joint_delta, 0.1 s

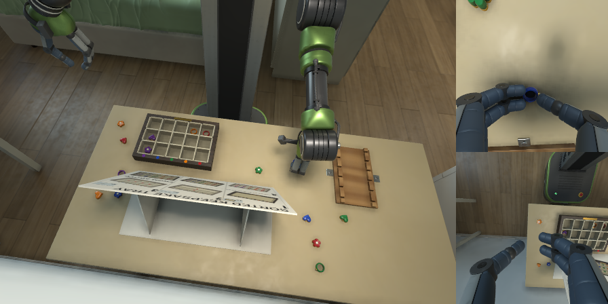R joints 21 -17 134 -34 -94 -129, 323 -380 254, 0 0 -100, -13 99 0, 22, tips 0 -20 146, 12 19 146, -12 19 146. L joints 4 6 68 -10 -113 -14, 408 261 3, 0 0 -100, -99 17 0, 14, tips 0 15 129, 12 -17 131, -12 -16 130. Torso joints 761. Base. Camera 797 56 730, -48 -3 -88, -11 99 3

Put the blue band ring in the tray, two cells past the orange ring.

R500500501500500500501t500501500i500500500m500500500 L490473550490505484486t500496498i500504498m500502499 B500500500
